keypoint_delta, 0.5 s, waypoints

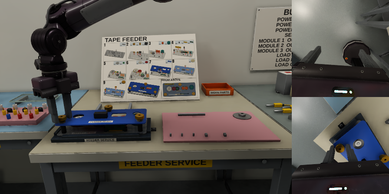R -249 238 575, 0 100 0, 60 0 80, 32. L -430 150 268, 0 100 0, 65 0 76, 110. Base. Camera 307, -1 31 95, 100 4 0

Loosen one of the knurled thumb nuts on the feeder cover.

R500500500483500524518499478 L500500500500500500500500500 B500500500
